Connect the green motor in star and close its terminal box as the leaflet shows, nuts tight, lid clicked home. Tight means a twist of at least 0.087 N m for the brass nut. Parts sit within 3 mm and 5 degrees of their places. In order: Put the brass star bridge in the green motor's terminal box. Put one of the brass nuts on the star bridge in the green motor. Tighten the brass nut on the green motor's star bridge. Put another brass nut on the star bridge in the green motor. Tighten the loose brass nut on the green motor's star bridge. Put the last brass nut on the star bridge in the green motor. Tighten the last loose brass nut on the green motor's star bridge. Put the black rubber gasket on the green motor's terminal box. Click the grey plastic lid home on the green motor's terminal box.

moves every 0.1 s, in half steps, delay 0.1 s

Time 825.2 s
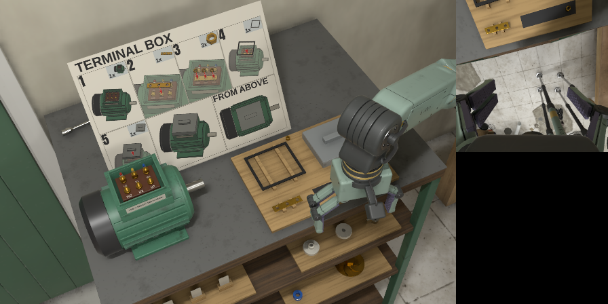C551 R539714381500600500599500517120e602691434

hold
B500502500
B501507500
B502514500
B504521500
B505528500
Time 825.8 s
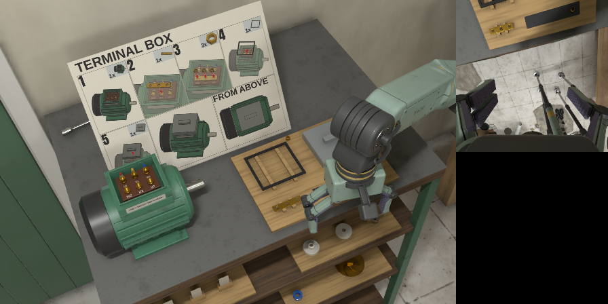C551 R534714381500600500599500517120e596691434

B505533500
B506536500
B506539500
B506540500
B506541500
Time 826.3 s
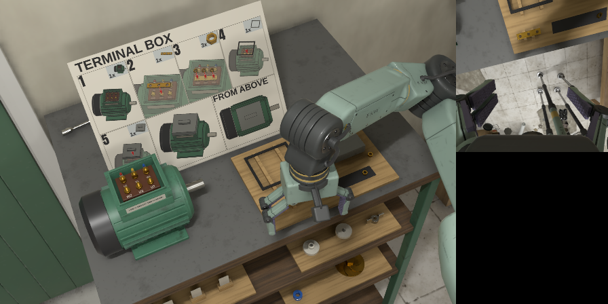C551 R514714381500600500599500517120e576691434

B506538500
B506535500
B506531500
B505527500
B503521500
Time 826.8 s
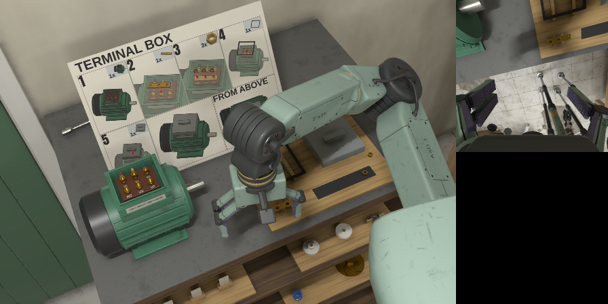C551 R495714381500600500599500517120e557691434

B502514500
B501507500
hold
hold
hold
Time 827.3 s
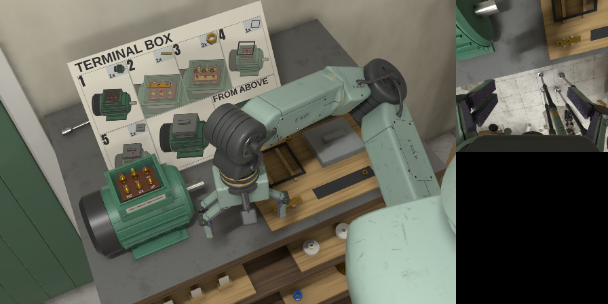C551 R491714381500600500599500517120e554691434

hold
R501500502500500500460
R506502508500498500460e514500503
R512506518500496500460e534494503
R525510536500492500463e564488505
R539514553500488500500e592484503
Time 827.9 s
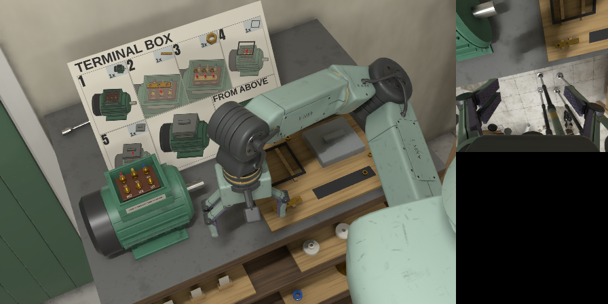C551 R493715383500600500598500519103e561690434

R550520570500486500500e616480496
R556524578500484500500e625476484
R556524578500484500500e618480477
R549524568500484500500e598482474
R533530548500486500500e567486478
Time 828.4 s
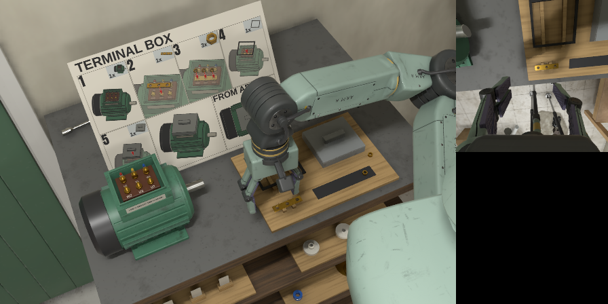C551 R507721402500600500595500532078e591685430

R517534525502490499500e535502491
R507530510502494499500e512510499
R502520503500496500500
R500510500
hold
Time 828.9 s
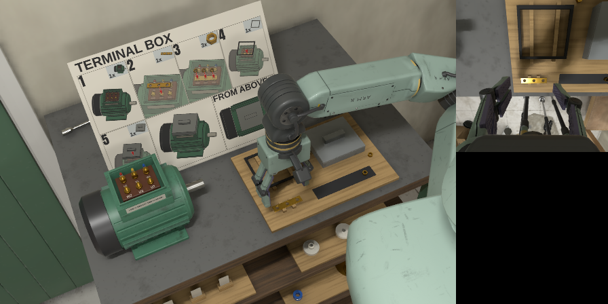C551 R510728407500600500592500539078e596686429

hold
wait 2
R502508499500500500493
R504518499
R506528498501500502500
R506534498
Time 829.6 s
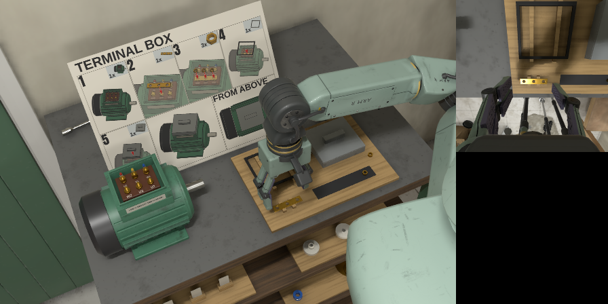C551 R511731407500600500592500539071e597688430

R506532498
R503528498
R502520499
R500514500
R500508500
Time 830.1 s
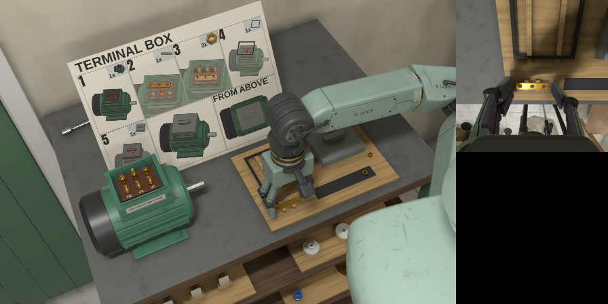C551 R512739407499600500592500539071e598692430

hold
R500500500
R500500500502500499489
hold
R500500500500500500500
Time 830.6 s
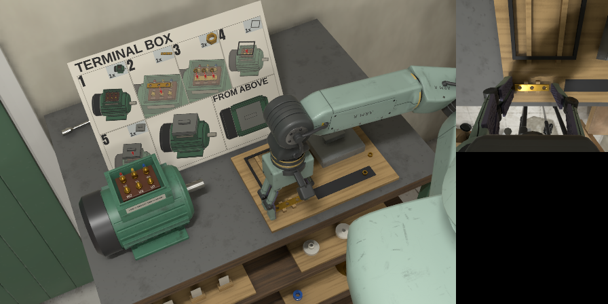C551 R512739407500600501592500539064e598691430

hold
hold
R500494500
R500486500
R500478500
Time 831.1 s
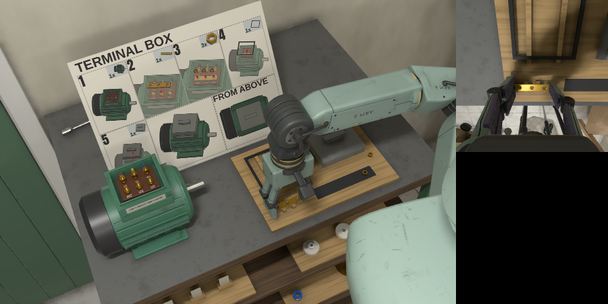C551 R512738407500600501592500539064e598691430

R500474500
R500478500
R500484500
hold
R500498500
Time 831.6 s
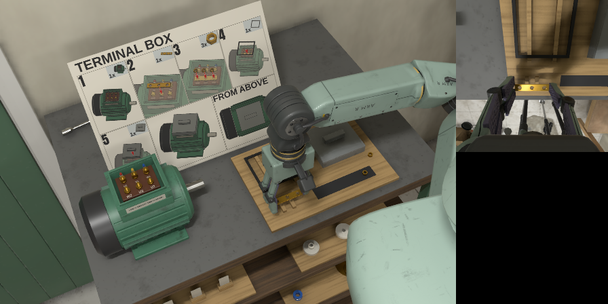C551 R512733407500600501592500539063e598689429

hold
hold
R496490501
R490478500
R476458497
R464442498
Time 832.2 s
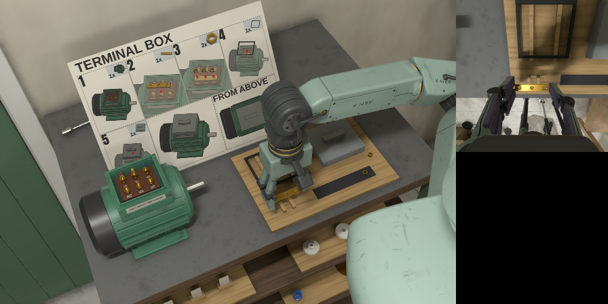C551 R509728406500600501592500539063e595686430

R448432495
R433428495502500499500
R423426494
R422430493
R419434492501500502500
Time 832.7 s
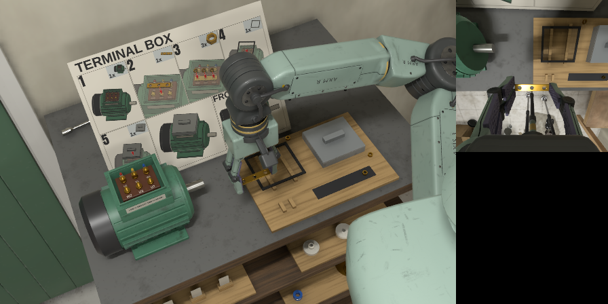C551 R491708405501600501592499539063e574673428

R419442492
R414454491
R409466487503500501500
R406484487
R400494486
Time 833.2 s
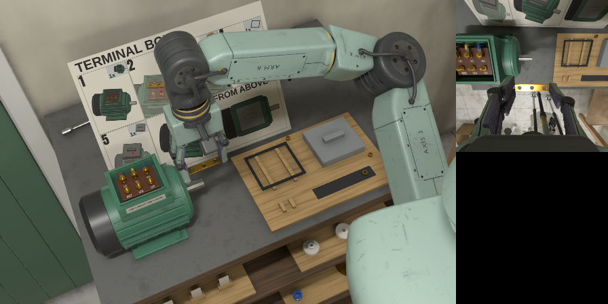C551 R468697402501600502592498539063e550665422

R402506485
R407514484502500503500
R420514487
R438512491
R459510494
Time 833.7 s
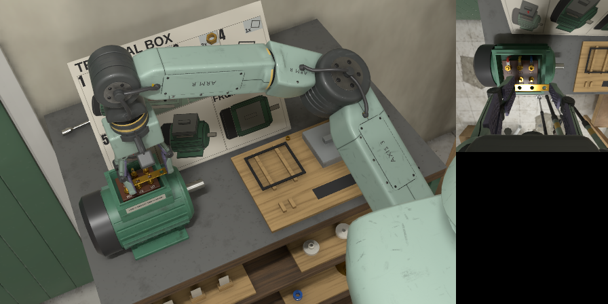C551 R445699398501600502592498539063e529667415

R476508497
R489504498
hold
hold
hold
hold
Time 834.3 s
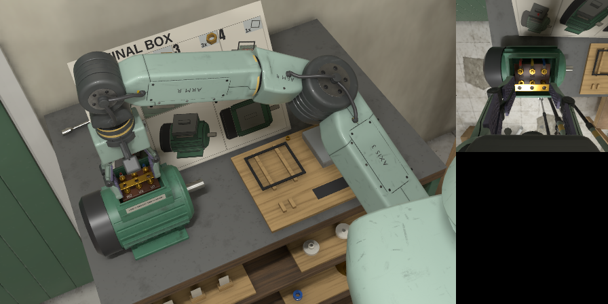C551 R442700398500600503592499539063e526667413

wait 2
R499502503499500498500
R501506504498500497500
R499508503498500497500
R498508501
R500508500
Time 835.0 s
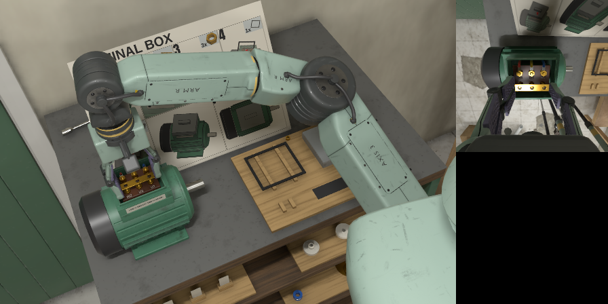C551 R442701398502600501592498539063e525668414

R500508500
Re502496499
R500502500
hold
hold
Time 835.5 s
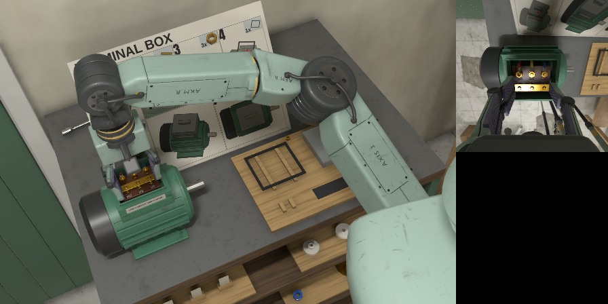C551 R442702398501600501592498539063e526668414

hold
R500502500499500498514
R500502500499500498504
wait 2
R498500501
R498496501
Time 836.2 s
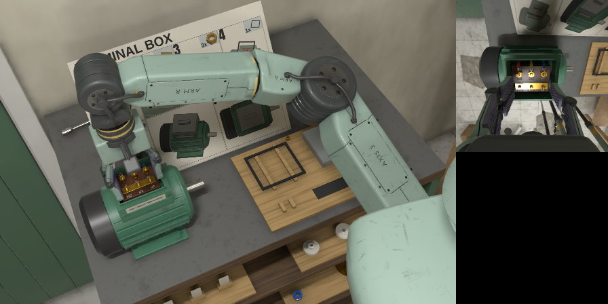C551 R442702398502600500592498539068e526668414

R499488498
R499476498
R500472500
R500478500
R500488500
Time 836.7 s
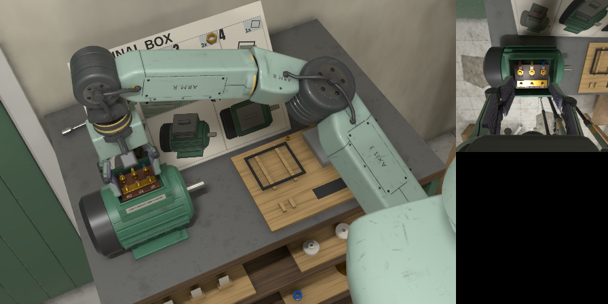C551 R442697398502600500592498539068e525666412

hold
hold
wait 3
R509498503500500500460
R523498506
R543496514
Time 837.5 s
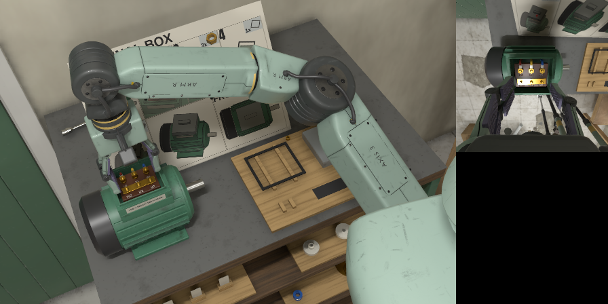C551 R443696399502600501592498539065e527666413

R562494520
R582492524500500500500
R593492526
R597496528
R600502529
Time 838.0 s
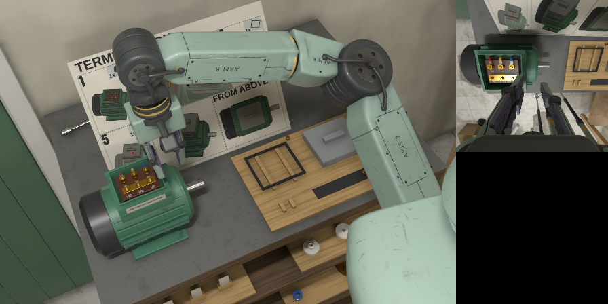C551 R466695405501600501592498539028e548665422

R596510526e598506522
R596518524499498498500
R596526524
R595532522
R594536520
